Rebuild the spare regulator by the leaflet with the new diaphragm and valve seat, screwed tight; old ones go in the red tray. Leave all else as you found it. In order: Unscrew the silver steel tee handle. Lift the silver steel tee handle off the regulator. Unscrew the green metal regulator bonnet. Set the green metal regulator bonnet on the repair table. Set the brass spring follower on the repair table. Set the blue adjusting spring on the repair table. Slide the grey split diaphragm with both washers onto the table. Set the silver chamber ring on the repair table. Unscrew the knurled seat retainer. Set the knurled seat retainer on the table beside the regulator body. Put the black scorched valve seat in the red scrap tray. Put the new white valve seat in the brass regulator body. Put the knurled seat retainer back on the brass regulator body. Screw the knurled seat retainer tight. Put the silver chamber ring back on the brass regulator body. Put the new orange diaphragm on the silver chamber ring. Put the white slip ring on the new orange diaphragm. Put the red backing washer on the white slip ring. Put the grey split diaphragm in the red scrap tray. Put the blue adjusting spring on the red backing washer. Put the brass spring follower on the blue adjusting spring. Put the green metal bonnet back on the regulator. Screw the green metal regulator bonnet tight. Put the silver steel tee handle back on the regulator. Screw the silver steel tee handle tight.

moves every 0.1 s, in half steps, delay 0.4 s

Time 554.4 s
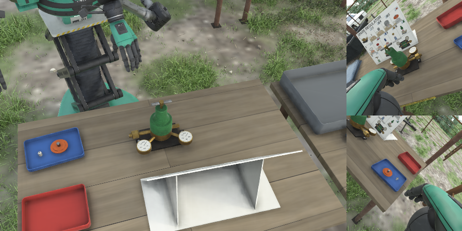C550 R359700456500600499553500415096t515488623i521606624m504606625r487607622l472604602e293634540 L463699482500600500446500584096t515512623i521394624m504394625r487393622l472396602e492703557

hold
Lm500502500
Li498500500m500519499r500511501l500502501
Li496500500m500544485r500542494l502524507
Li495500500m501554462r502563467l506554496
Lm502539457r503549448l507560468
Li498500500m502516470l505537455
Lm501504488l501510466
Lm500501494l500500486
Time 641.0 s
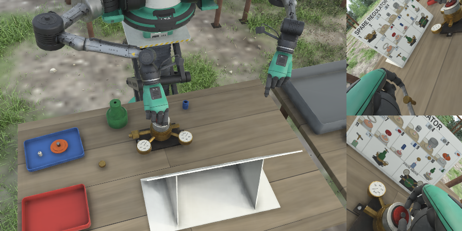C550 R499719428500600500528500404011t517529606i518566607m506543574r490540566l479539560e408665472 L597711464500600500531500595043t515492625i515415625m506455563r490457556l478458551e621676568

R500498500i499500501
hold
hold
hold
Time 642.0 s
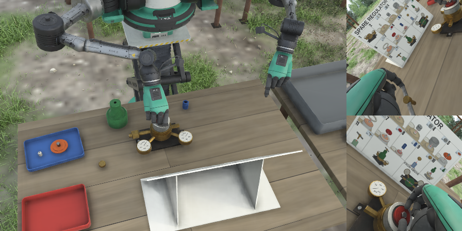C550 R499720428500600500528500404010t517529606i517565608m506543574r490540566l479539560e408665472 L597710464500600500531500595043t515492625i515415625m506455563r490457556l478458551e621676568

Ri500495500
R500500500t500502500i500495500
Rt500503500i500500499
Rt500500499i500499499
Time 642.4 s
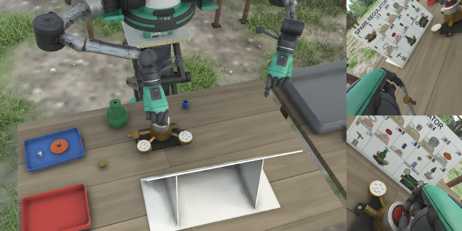C550 R498720428500600500528500404003t517534606i518560608m506543574r490540566l479539560e408665472 L597710464500600500531500595043t515492625i515415625m506455563r490457556l478458551e621676568

Rt501502498i501496498m500500498r500500498l500500498
Rm500500497r500500497
Rt501503499m500500497r500500497l501500497
Rm500500497r500500497
Rt500503499m500500497r500500497l500500498
Rm500500497l500501498
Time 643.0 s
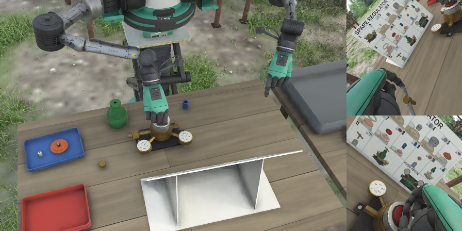C550 R498720428500600500528500404001t518534606i519557607m506543573r490540564l479539558e408665472 L597711464500600500531500595043t515492625i515415625m506455563r490457556l478458551e621676568

hold
R498492500m500501499r500501499l500501499
R494478497
R475472488t500504498i500496498
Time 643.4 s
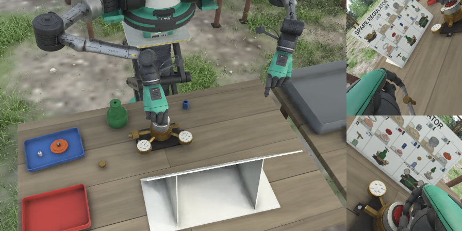C550 R498720428500600500528500404001t517534606i519557608m506543568r490540561l479540555e408665472 L597710464500600500531500595043t515492625i515415625m506455563r490457556l478458551e621676568

R443480476i501495498m500500499r499501499l500500499
R414490463t501505498m500500498r499501498
R401496457t501506497i501494497m500500497l500501498
R397502455t501507497i501493497r500501498e440504548
R399508455500500502500m500501498r500501498l500501498e449506545
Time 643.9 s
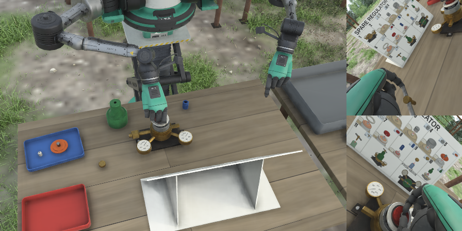C550 R495716427500600500528500404001t517534606i519557608m506544568r490541560l478540555e403665475 L597711464500600500531500595043t515492625i515415625m506455563r490457556l478458551e621676568

R411530461e462512537
R432564470e472518528
R456586482500500500500e488520512
R479594493
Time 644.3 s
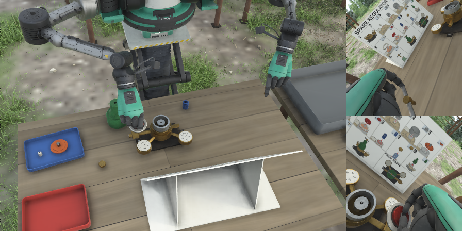C550 R473716417500600500528500404001t518534606i519556608m506544565r490542558l478541553e391666484 L597710464500600500531500595043t515492625i515415625m506455563r490457556l478458551e621676568

R494580499
R500558500
R502536502
R502520502
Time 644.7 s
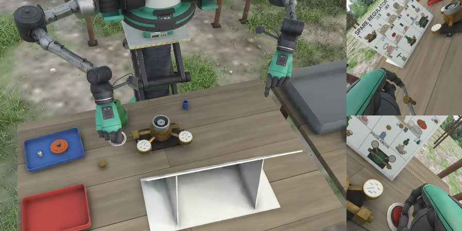C550 R460731412500600500529501404001t518534606i519556609m506545564r490543557l478542551e388671488 L597711464500600500531500595043t515492625i515415625m506455563r490457556l478458551e621676568

R500510500
hold
hold
hold
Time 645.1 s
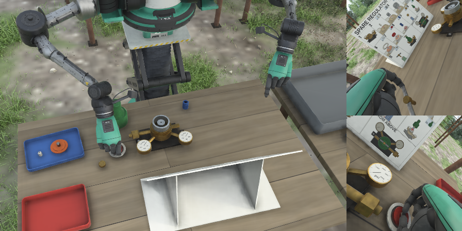C550 R460743412500600500529500404001t518534607i519556609m506545564r490543557l478542551e389673487 L597710464500600500531500595043t515492625i515415625m506455563r490457556l478458551e621676568

R500500500
hold
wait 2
R500498500
hold
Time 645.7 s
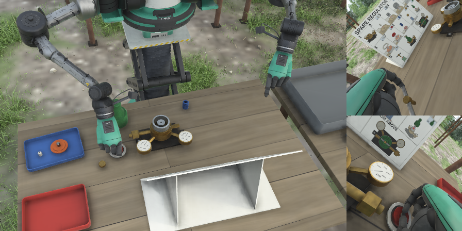C550 R460743412500600500528500404001t518534607i519556608m506545564r490543557l478542551e389673486 L597711464500600500531500595043t515492625i515415625m506455563r490457556l478458551e621676568

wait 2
R500500500t500505497i500496497m500500499r500500499
Rt500502499i500499499m500500499
Rt500499500i500501500m500500501r500500501
Rt500498500i500501500m500500501r500500501
Rt500497500i500502500
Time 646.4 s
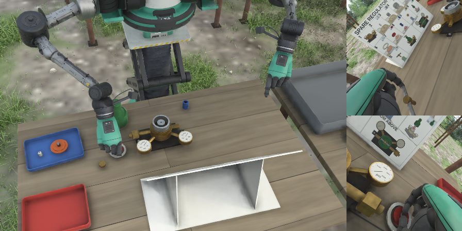C550 R460743412500600500528500404001t518534607i519556608m506545564r490543557l478542551e389673486 L597710464500600500531500595043t515492625i515415625m506455563r490457556l478458551e621676568

Rt500497500i500505500m500500501l500500501
Rt500496500i499507500m500499505r500498503l501498503
Rt500499500m500500506r500497504l501497504
Rm500500506r500499506l501498505
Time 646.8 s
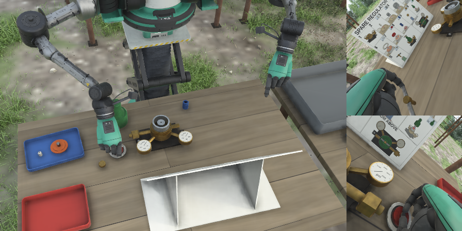C550 R460743412500600500528500404003t518533607i519557608m506545564r490542557l478542551e389673486 L597710464500600500531500595043t515492625i515415625m506455563r490457556l478458551e621676568

Rm500499505r500500505l500500503
Rm500499504l500501503
Rm500500502r500500502l500500502
Rm500500501
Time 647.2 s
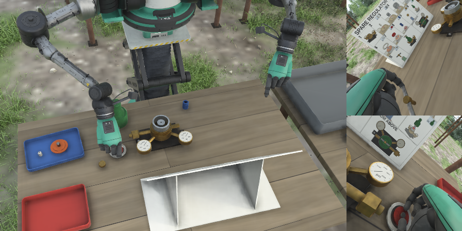C550 R460743411500600500528500404010t518529607i518564608m506544569r490540561l479539555e389673486 L597710464500600500531500595043t515492625i515415625m506455563r490457556l478458551e621676568

Rr500500501
Rl501500501
R500496502
R498480502
R498464500
R500456500
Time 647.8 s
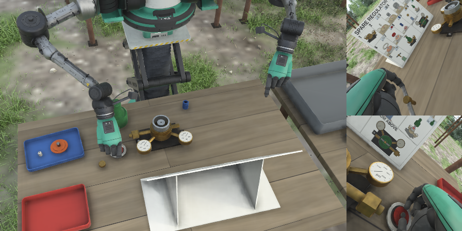C550 R460743412500600500528500404009t518530607i518564608m506543574r490540566l479539559e389673486 L597710464500600500531500595043t515492625i515415625m506455563r490457556l478458551e621676568

R502458500
R500476500
R500492500
R500498500
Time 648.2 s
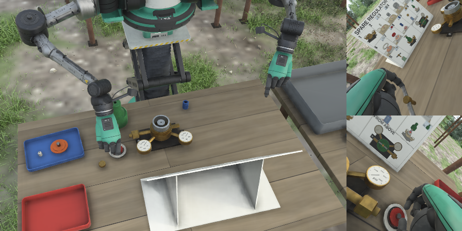C550 R460737412500600500528500404009t518530607i518564608m506543574r490540566l479539560e388672487 L597710464500600500531500595043t515492625i515415625m506455563r490457556l478458551e621676568

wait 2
Rt500497505i499505507m500500506
Rt500485514i498518515m499507525
Rt500473517i503532515m497532545
Rt501467511i505532508m501554542
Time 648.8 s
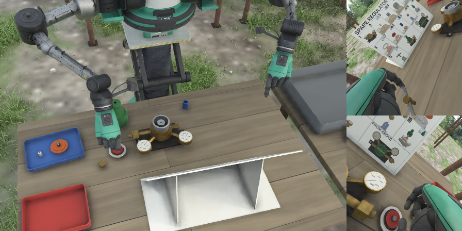C550 R460733412500600500528500404009t518530607i518564608m506543574r490540566l479539560e387671488 L597710464500600500531500595043t515492625i515415625m506455563r490457556l478458551e621676568

Rt499474502i503516501m503550523
Rt497486499i504507500m501533505
Rt497493499i503503500m500515500
hold
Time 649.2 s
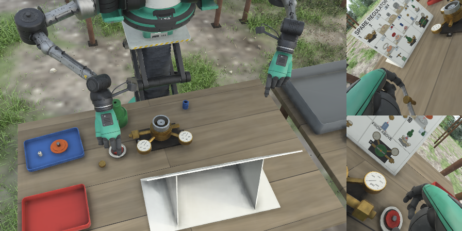C550 R460733412500600500528500404067t518503625i520598625m505572621r490540566l479539560e388671488 L597710464500600500531500595043t515492625i515415625m506455563r490457556l478458551e621676568

hold
hold
R500478500t500505501i500497501m500499500
R502454502t500512502i500491501m500493500
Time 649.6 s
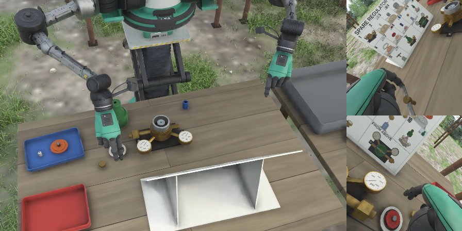C550 R460733412500600500528500404096t515488623i524605625m506606626r490540566l479539560e388671488 L597710464500600500531500595043t515492625i515415625m506455563r490457556l478458551e621676568

R515426508t500516501i500486501m500488500
R534412515i500488500m500488500
R568428530t500504500i500497500m500489500e526474473
R597458542t500502500i500497500m500495500e545476458
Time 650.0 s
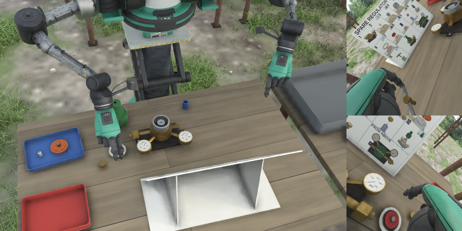C550 R461729412500600500528500404094t515493624i524601626m506604625r490540566l479539560e387670488 L597711464500600500531500595043t515492625i515415625m506455563r490457556l478458551e621676568

R612482549m500497500e554482451
R614496549e566490447
R605516545e568498451
R587530539e562504461
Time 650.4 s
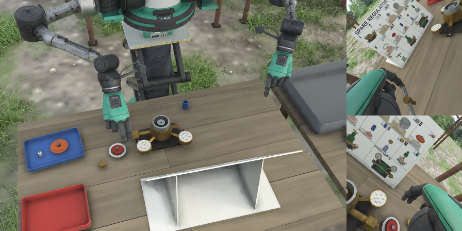C550 R474714418500600500528500404071t515504624i524591626m506590625r490540566l479539560e392666483 L597710464500600500531500595043t515492625i515415625m506455563r490457556l478458551e621676568

R551542526e538510477
R519542509500498498500
R502528502
hold
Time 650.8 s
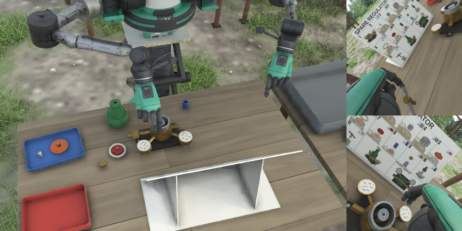C550 R496717427499600500528500404068t515505624i524588626m506589625r490540566l479539560e406665473 L597710464500600500531500595043t515492625i515415625m506455563r490457556l478458551e621676568

R498500500
hold
Rt500503500i500498500m500497500
Rt500505500i500496500m500495500
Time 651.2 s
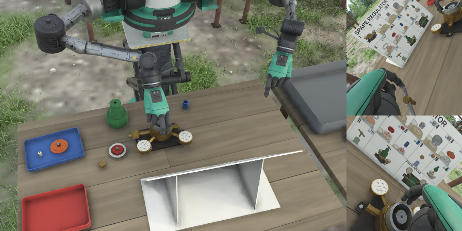C550 R499723428500600500529500404068t515505624i524588626m506589625r490540566l479539560e408667472 L597711464500600500531500595043t515492625i515415625m506455563r490457556l478458551e621676568

Ri500496500m500495500
Rt500504500i500496500m500495500
Rt500499500i500496500m500495500
Rt500499500i500496500m500495500
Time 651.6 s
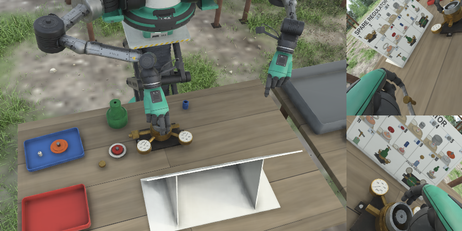C550 R499723428500600500529500404064t515508624i524586626m506586625r490540566l479539560e408667472 L597711464500600500531500595043t515492625i515415625m506455563r490457556l478458551e621676568

R500500500i500495500m500495500
Ri500495500m500499500
Ri500495500m500501500
Rt500504500i500499499m500498499
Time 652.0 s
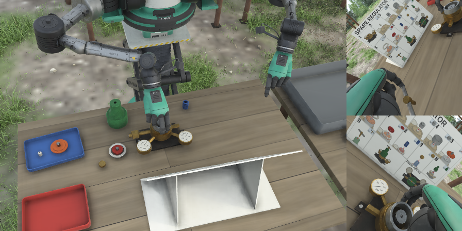C550 R499723428500600500529500404057t515508624i524581626m506580626r490540566l479539560e408667472 L597710464500600500531500595043t515492625i515415625m506455563r490457556l478458551e621676568

Rt500509500i499497499m500495499r500500498l500500498
Rt501513499i499495499m500493498r500500497
Ri499494500m500494499r500500497l501500497
Rt501513499i500493500m500493499r500500497
Rr500500497l501500498
Rr500500497l500500498
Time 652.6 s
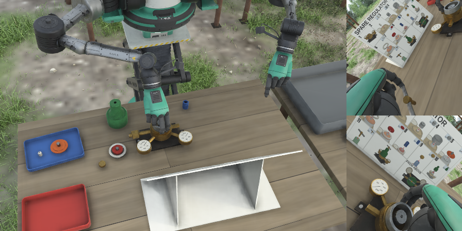C550 R499723428500600500529500404054t515509624i524579625m506578625r490540564l479539558e408667472 L597710464500600500531500595043t515492625i515415625m506455563r490457556l478458551e621676568

Rr500500497l500500498
R500496500
R500478500r500501497l500501498
R493460495
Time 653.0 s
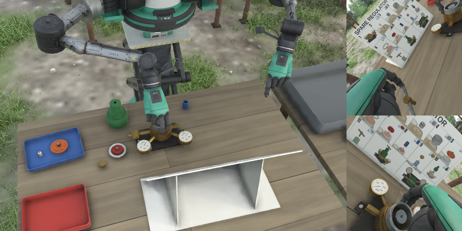C550 R499723428500600500529500404053t515510624i524578626m506578625r490540561l479539555e408667472 L597710464500600500531500595043t515492625i515415625m506455563r490457556l478458551e621676568

R468456471
R440464443r499501499l500501499
R418480423e458498526
R409494414e460500526
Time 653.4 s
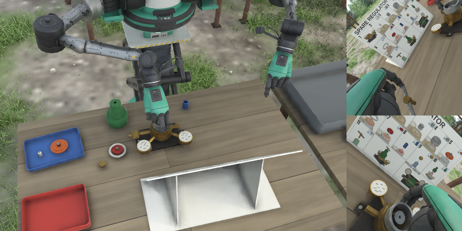C550 R498719428500600500529500404053t515510624i524578626m506578625r490541558l479540553e408666472 L597711464500600500531500595043t515492625i515415625m506455563r490457556l478458551e621676568

R406498412r500501499l500501499e469504522
R408498410e480504515
R419498403
R436502400
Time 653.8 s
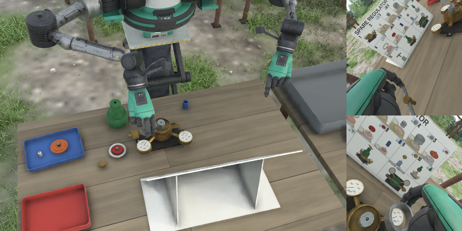C550 R482714413500600501529500404053t515510624i524578626m506578625r490542557l478541552e400665477 L597711464500600500531500595043t515492625i515415625m506455563r490457556l478458551e621676568

R465530404
R492558416
R505588452
R504602484e520532489
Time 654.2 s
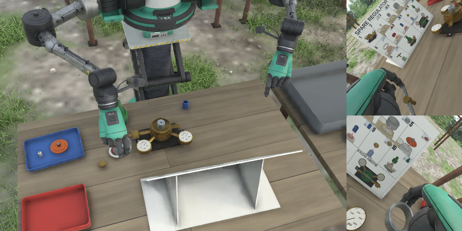C550 R465715392500600501529501404053t515510624i524578626m506578625r490542556l478542551e399666477 L597710464500600500531500595043t515492625i515415625m506455563r490457556l478458551e621676568

R502588502e509524495
R501560504
R504536503
R504518503
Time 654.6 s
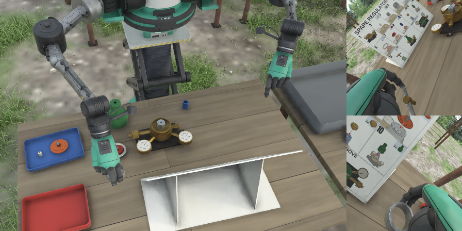C550 R464731380500600501529501404053t515510624i524578626m506578625r490542556l478542551e407672472 L597711464500600500531500595043t515492625i515415625m506455563r490457556l478458551e621676568

R502506502
hold
hold
Rt500506500i499497500m500497500
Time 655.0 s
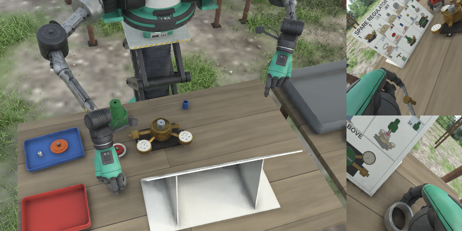C550 R464740381500600500529500404053t515510624i524578626m506578625r490542556l478542551e408675472 L597710464500600500531500595043t515492625i515415625m506455563r490457556l478458551e621676568

R500500500t500499500i500499500m500499500
Ri500501500m500501500
Rt500499500i500502500m500502500
Rt500499500i500503500m500503500
Rt500498500i500503500m500503500
R500500500t500493500i500510500m500510500r500500503l501498502
Rt500490500i500513500m500513500r500499504l500499503
Rt500494500r500497504l501498505
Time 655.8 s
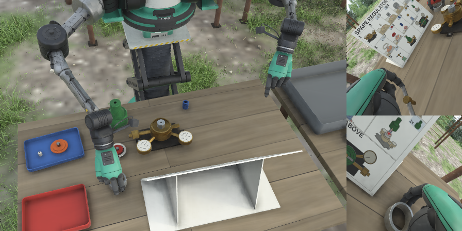C550 R464741381500600500529500404058t515507624i524581626m506580626r490542556l478542551e408675472 L597711464500600500531500595043t515492625i515415625m506455563r490457556l478458551e621676568

Rr500499505l500499504
Rr500500504
Rr500501503l500500502
Rr500500502
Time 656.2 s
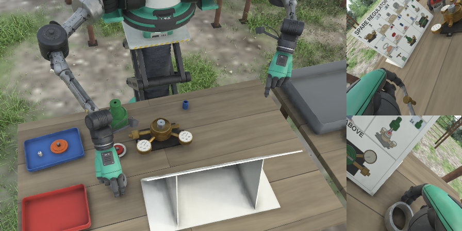C550 R464741381500600500529500404080t515498624i524594626m506593626r490541560l478540554e408675472 L597711464500600500531500595043t515492625i515415625m506455563r490457556l478458551e621676568

Rr500500502l501500502
hold
hold
R500482500t500506500i500496500m500495500
R500460500t500512500i500491500m500489500
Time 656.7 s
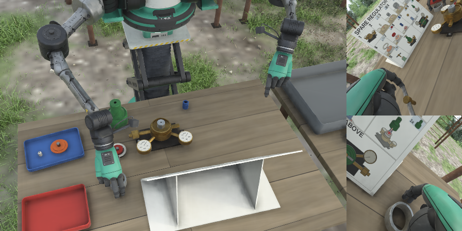C550 R464741381500600500529500404081t515499624i524595626m506594626r490541565l479540559e408675472 L597710464500600500531500595043t515492625i515415625m506455563r490457556l478458551e621676568

R500432500t500512500i500490500m500488500
R499412504500502500500t500511500i500490500m500488500
R498402516500512500500t500511500i500490500m500488500
R499410534500526500500t500510500i500489500m500494500e480458511
R507442566500550500500t500502500i500495500m500495500l500499501
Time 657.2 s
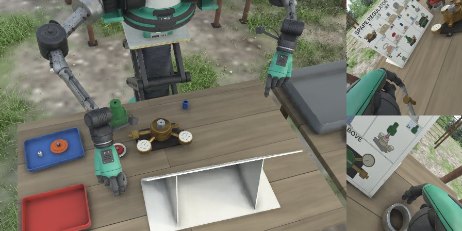C550 R464735381500600500529500404065t515507624i524588626m506586626r490541566l479540559e407673472 L597711464500600500531500595043t515492625i515415625m506455563r490457556l478458551e621676568

R515478591502574502500t500502500i500495500
R534496588502586502500i499497499m500498499
R554500575502592500500t500507499i499495499m500496499r500500499l500501498
R569502571502592500500t500500499i500499500m500500499r500499500l500501500e593488455
